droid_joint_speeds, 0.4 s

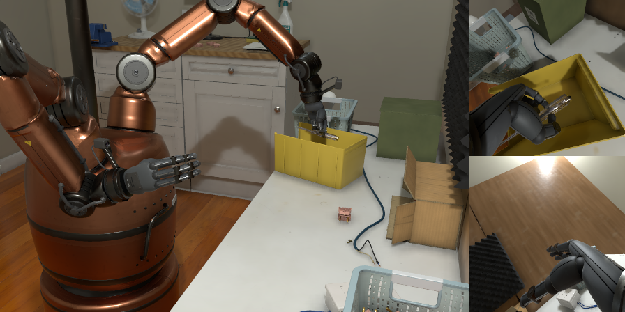R joints 66 38 16 143 -68 -95 56, 389 -278 257, 69 71 16, 65 -70 31, 81, tips 13 -10 103, 18 89 104, 3 90 105, -11 90 102. L joints 28 38 16 93 127 -41 -62, 546 332 124, 27 -47 -84, 0 -87 49, 6, tips 15 -25 90, 15 -48 92, 5 -38 53, -8 -36 47. Torso joints 39. Camera 764 -1053 585, -32 88 -35, 94 34 0

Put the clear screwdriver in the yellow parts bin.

[0.00, 0.00, 0.00, 0.00, 0.00, 0.00, 0.00, 0.00, 0.000, 0.000, 0.000, 0.000, 0.000, 0.000, 0.000, 0.000, 0.000, 0.000, 0.000, 0.000, -0.02, 0.31, -0.18, -0.02, -0.27, 0.29, 0.25, 1.00, 0.000, 0.000, 0.000, 0.000, 0.000, 0.000, 0.000, 0.000, 0.000, 0.000, 0.000, 0.000, 0.000]
